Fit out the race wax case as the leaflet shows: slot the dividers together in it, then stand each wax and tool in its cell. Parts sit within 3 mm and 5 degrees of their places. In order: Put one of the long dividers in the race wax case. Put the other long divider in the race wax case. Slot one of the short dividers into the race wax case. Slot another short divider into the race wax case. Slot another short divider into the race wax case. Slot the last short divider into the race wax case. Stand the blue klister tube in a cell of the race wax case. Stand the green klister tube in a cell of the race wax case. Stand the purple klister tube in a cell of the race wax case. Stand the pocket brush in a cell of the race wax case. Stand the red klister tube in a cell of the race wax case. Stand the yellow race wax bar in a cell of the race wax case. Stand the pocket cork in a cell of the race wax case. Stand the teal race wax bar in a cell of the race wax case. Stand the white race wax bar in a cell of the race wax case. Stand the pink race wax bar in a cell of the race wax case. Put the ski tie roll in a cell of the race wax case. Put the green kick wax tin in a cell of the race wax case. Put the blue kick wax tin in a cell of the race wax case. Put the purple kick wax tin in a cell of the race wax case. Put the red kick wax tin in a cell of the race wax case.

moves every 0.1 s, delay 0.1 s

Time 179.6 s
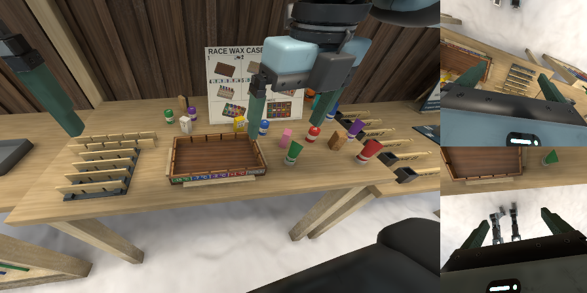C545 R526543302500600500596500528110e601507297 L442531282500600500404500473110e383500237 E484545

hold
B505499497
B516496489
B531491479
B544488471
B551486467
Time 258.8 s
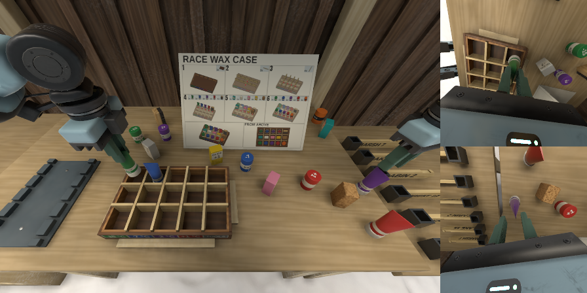C547 R600578306500600500403500474031e640532241 L440575309499600500500500600013e375523268 E500547

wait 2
R498508497501508500500 L500508500498500499500
R497516495501514500500 L500517500
R498520496500510500500 L500523500498500499500
R500519499 L500524500
R500515500 L500521500500500500500
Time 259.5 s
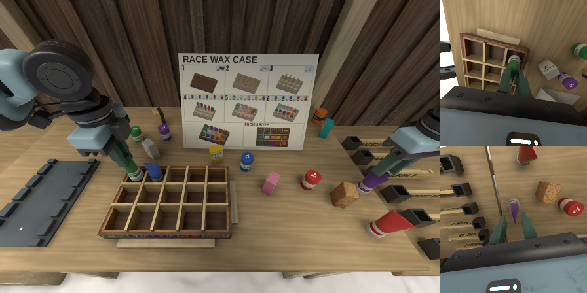C547 R599584305500600500401500487031e641534240 L440581309500600498500502600013e375526269 E500547

R500510500500500500480 L500514500
R500505499 L500508500
L500504500500500500511
L499502500
R500500501500500500497
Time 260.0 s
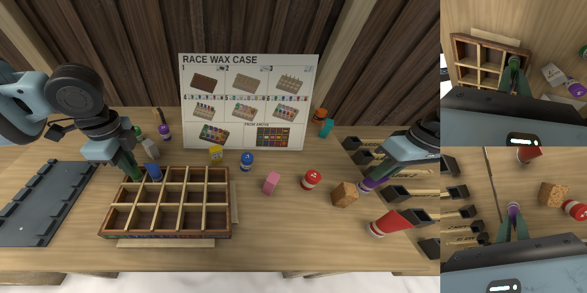C547 R599589304500600500401500487013e641535240 L441588309501600498500502600014e375529269 E500547

R500500501500500500497 L500501500
R500500500500500500497
R500500500500500500497
hold
hold
R500494500 L500489500e501492499
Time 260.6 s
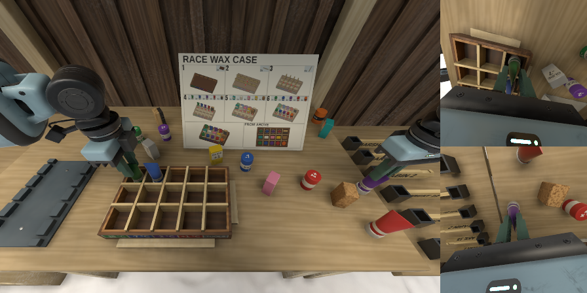C547 R599589305500600500401500488012e641535240 L440588309500600498500502600024e375529269 E500547

R500486500500499500500 L498478500e500488497
R498473499501497500500 L487474501e493491490
R493461500500494500500 L473476501e486495482
R478456500500489499500e492481515 L459481502501500500500e480498474
R462459501500484500500e487476524 L449488503
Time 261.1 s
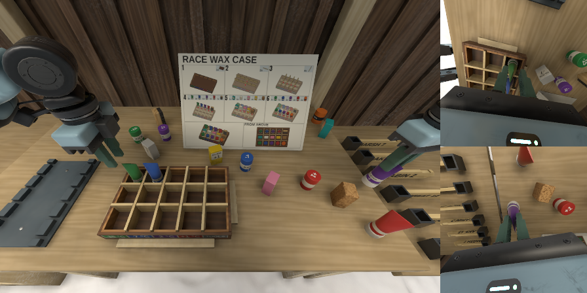C547 R597575305500600500402500481012e640532241 L432577309500600498500502600024e372525265 E500547

R448473502500481500500e483476530 L444493503
R440489503500481500500 L445496504
R437498503500481500500 L448497504501501500500
R436501503499481500500 L452497503
R436503502500481500500e464483540 L458497502
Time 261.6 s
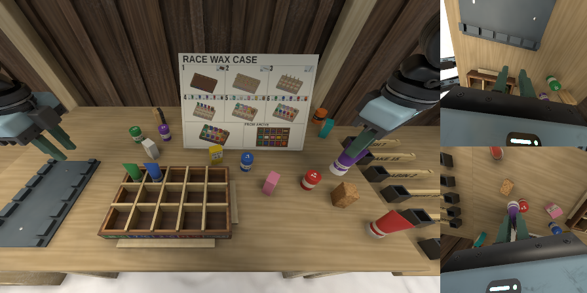C547 R567566305501600500415501448012e630521257 L403574311501600500501500600024e361529249 E500547

R436503502500481500500 L466497502
R437502502500481500500 L476498502
R437503503500480501500 L484499501
R437502503500481501500e449493532 L492500501
R437502503500481501500e446493528
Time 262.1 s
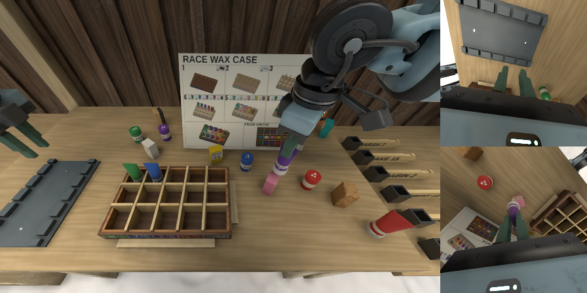C547 R532567306501600500439501421012e607515279 L389573312500600499501501600024e358532243 E500547

R436502502500481500500e443496525
R436503502500481500500e443500521
R437503502500481501500e442501516
R438502503500481501500
R438502503500481500500
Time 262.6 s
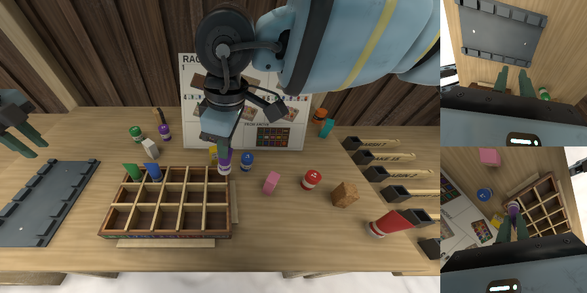C547 R497569307501600500471500404012e576513291 L388573312500600499501501600024e358532243 E500547

R441504503501482500500
R449506502501484501500
R459509502500487501500
R474511503500493500500
R487512502501497500500
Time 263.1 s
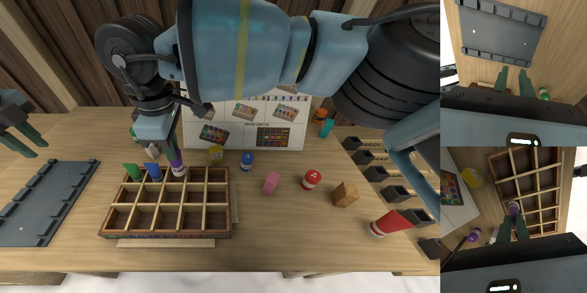C547 R470572308501600500501500400012e547518293 L388573312500600500501501600024e358532243 E500547

R495507501
R499502501
hold
hold
hold
R501505501499500501500
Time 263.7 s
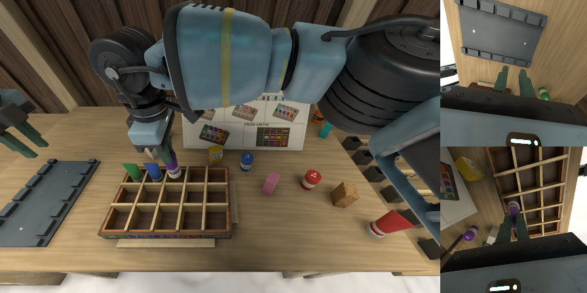C547 R467575308500600501502501400012e543520293 L388573312500600500501500600024e358532243 E500547

R502511502498500501500
R501520502
R500525501
R500522499
R500515499
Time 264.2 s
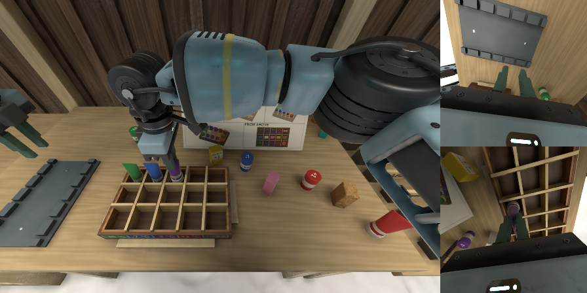C547 R468585309500600499502499400012e544525294 L388573312500600499501501600024e358532243 E500547

R500509500
R500506500500500500511
hold
L500500500
hold
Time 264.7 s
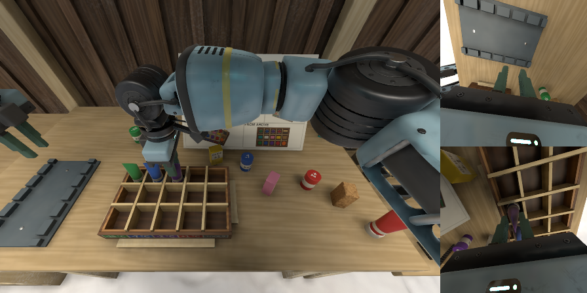C547 R468588309500600499502499400023e543527295 L388573312500600499501501600024e358532243 E500547

hold
hold
hold
R500489500 L508501511501497499534
R502478500 L517501523501494498500
R513474498500495501500 L527502535500491497500e517490533
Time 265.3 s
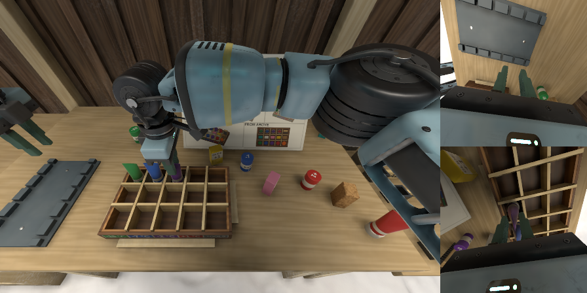C547 R468584309500600499502499400023e544526295 L391573315501600500498500600032e359532244 E500547

R527475494500488501507 L533503543500489496500e523487539
R543483490500480502500 L537502547501488496500
R555492486500473502500e560494501 L538502548501488495500
R561497484499471502500 L538503549501488495500
R561499484498471502500 L537503549502488496500
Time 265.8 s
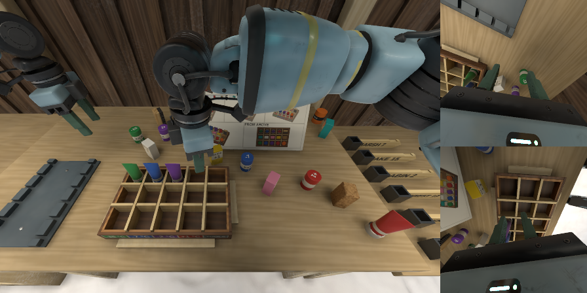C547 R489575304497600499535500406030e563520295 L409574339509600501477501597058e372527265 E500547

R561500484498470501500 L537503549502488496500
R562499484498470501500 L536503548502487496500e545499534
R562499484498470501500 L535504547503488496500
R562499483498470501500 L533504545503489496500
R563500483497470501500e555510468 L528508538502490497500
